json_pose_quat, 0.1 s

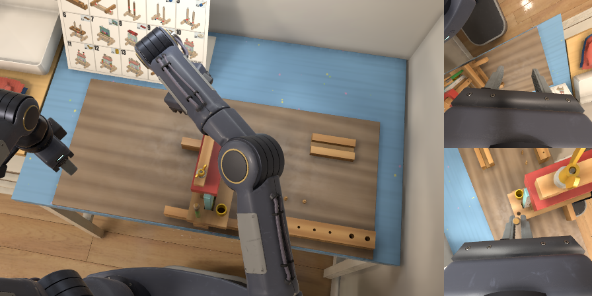R 541 32 211, -15 -45 -88, -96 29 1, 11. L 342 301 309, -1 0 -100, 50 87 0, 60. Base. Camera 110 -91 1166, 34 7 -94, 18 -98 -1
{"right": {"position": [0.541, 0.032, 0.211], "rotation": [0.199, 0.580, -0.777, 0.141], "gripper": 0.011}, "left": {"position": [0.342, 0.301, 0.309], "rotation": [0.003, -0.257, -0.967, 0.002], "gripper": 0.060}, "base": [0.000, 0.000, 0.000]}

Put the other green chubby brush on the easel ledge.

{"right": {"position": [0.541, 0.031, 0.212], "gripper": 0.000}, "left": {"position": [0.342, 0.302, 0.309], "rotation": [0.004, -0.257, -0.966, 0.001]}, "base": [0.000, 0.000, 0.001]}
